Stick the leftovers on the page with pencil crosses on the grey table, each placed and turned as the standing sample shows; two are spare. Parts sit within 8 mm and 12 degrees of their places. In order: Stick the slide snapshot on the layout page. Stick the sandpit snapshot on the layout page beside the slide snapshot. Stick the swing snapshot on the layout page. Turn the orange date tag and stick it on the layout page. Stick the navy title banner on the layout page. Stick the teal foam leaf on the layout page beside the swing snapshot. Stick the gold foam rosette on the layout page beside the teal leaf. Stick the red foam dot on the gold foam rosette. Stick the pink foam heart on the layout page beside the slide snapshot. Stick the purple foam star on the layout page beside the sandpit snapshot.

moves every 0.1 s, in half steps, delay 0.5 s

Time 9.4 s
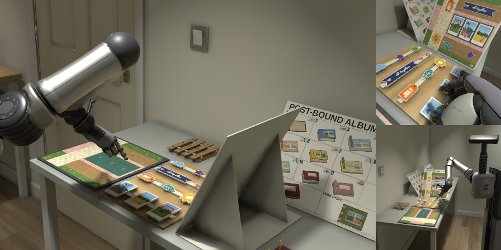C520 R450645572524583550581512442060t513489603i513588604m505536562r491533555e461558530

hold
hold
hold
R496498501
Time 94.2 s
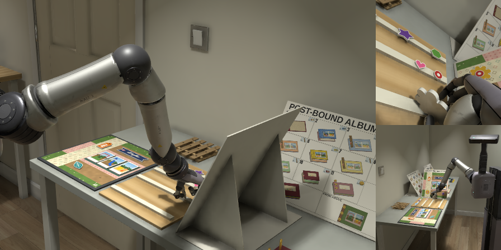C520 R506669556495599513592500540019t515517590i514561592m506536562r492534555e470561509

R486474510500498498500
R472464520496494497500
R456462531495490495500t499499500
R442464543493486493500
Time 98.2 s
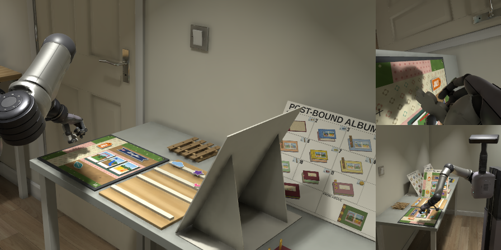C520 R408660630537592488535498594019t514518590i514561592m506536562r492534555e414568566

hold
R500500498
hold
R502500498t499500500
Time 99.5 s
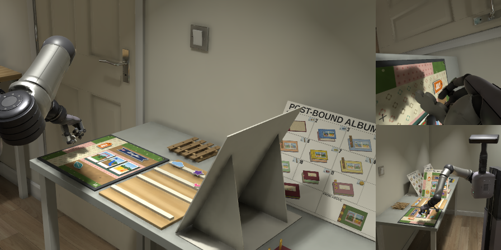C520 R408660630537592489535497594019t514518591i514561592m506536562r492534555e414568567

R498524500502504502500
R498518498t500499500e510520504
R498510500
R500504498
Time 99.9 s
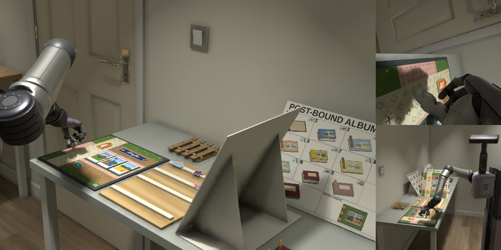C520 R408665630533594488539497592018t514518590i514561592m506536562r492534555e414572568

hold
hold
Rt501500501
hold
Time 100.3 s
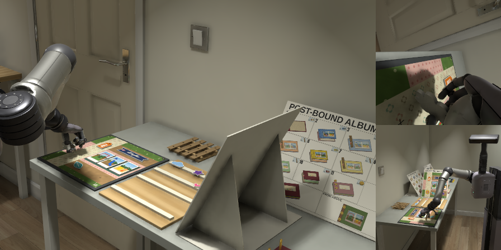C520 R408669630532594488541497591019t514517590i514561592m506536562r492534555e415575568

R498500500
R496502497500500502500t500501500
R496504497
R496506497
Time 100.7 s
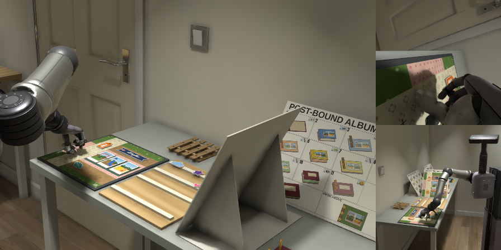C520 R408670630532594488542497591019t514517590i514561592m506536562r492534555e415576568

hold
R498504500
hold
hold
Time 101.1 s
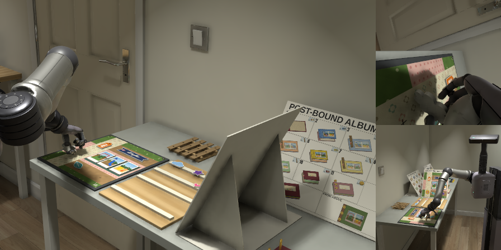C520 R408670630531594488542498591019t515517591i514561592m506536562r492534555e415576569

Rt500500499
hold
hold
Rt499500500
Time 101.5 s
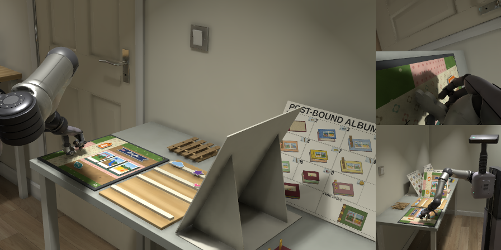C520 R407671630531594488542498591019t514518591i514561592m506536562r492534555e415576569

R501500496502500502500
R501502492500500510500
R502502488503500517500
R502502488506500523500
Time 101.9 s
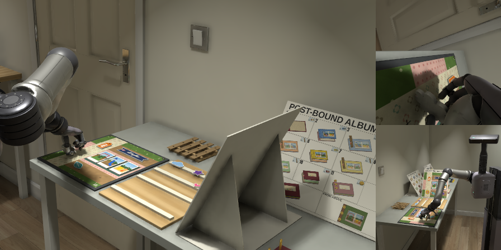C520 R407671630531594488542498591019t514518590i514561592m506536562r492534555e415577569

R502502486510500526500
R502504486512500528500
R502502488510500524500
R501502492
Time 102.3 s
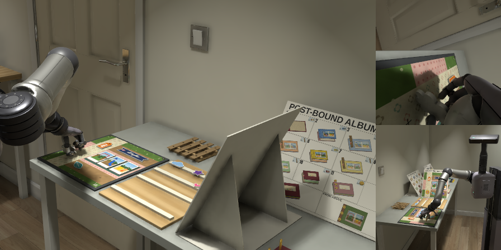C520 R407671629528595488542499591018t514518590i514561592m506536562r492534555e417576568

hold
Rt500499501
hold
Rt501499501
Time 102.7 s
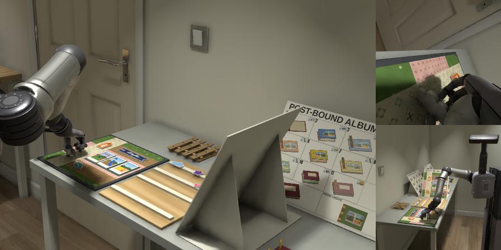C520 R407672628514599494542500591018t514518590i514561592m506536562r492534555e423573566

hold
hold
R500496502
R500492502
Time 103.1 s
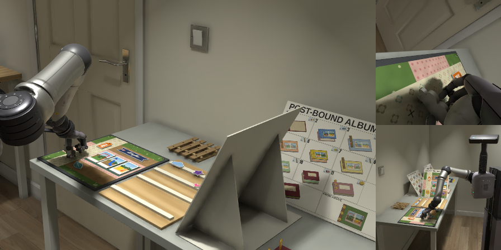C520 R407672627509599496542500591019t514518590i514561592m506536562r492534555e425573566

R500492502502506502500t500500499
R500492502504514503500
R500496502505518505500t500501499
R500498502505520505500
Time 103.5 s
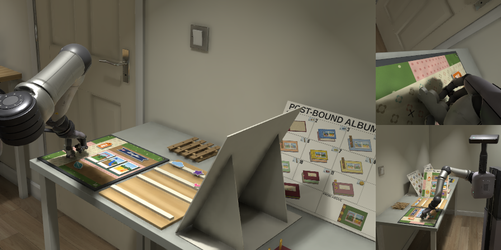C520 R407672627509599496542500591019t514517591i514561592m506536562r492534555e425573566

R499498504505520507500
R499498504503518507500
R500498502503514505500t499500500
hold
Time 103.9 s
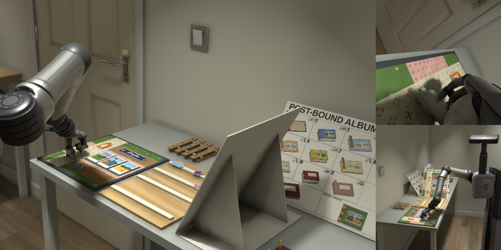C520 R408671628508600496546500589019t514517590i514561592m506536562r492534555e425573566

hold
hold
Rt500500501
hold
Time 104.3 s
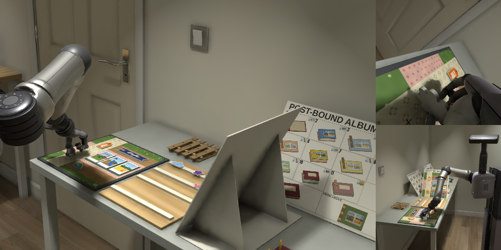C520 R408671628504600498555499583018t514518590i514561592m506536562r492534555e425574566

R498500500
R498502500498500500500
R498504500t500497500i500502500
R498504498
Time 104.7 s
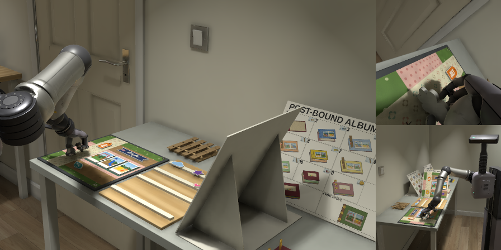C520 R408671628503600499557499582018t514518590i514561592m506536562r492534555e425574566

R496504497t499494500i499504499
R496504497502500498500t499495500
R496504497504500499500t498493501i499505500
R496502497507500497500t498494501
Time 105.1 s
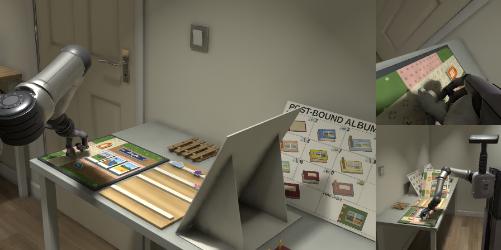C520 R408672628503600498557500582019t514518591i514561592m506536562r492534555e424574566

R498500500t498493501i500504501
Ri500503500
Ri500502500
Rt501499500
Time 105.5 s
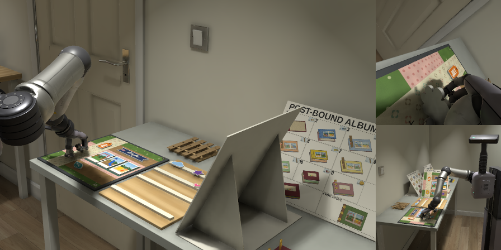C520 R407672628504600498557499582026t513512591i513565591m506536562r492534555e424575567

Rt501500500
Rt502501500
Rt501502499
Rt501502499
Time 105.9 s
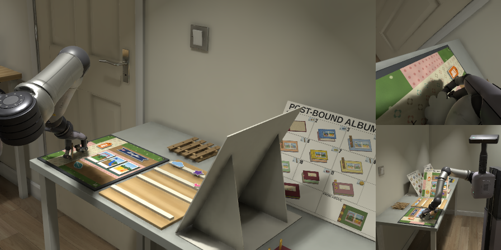C520 R407673628505600501557497582035t511505592i513570592m506536562r492534555e423575567

Rt501503499
Rt500502500
Rt500502500
hold
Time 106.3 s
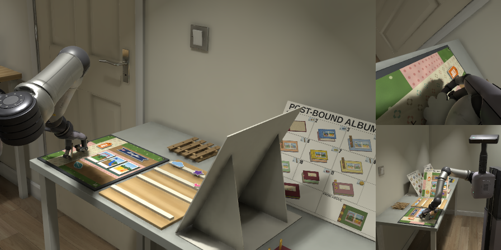C520 R407673628505600501557497582035t512505592i513570592m506536562r492534555e423575567

hold
hold
R498494500
R500490500t502498502i500503503
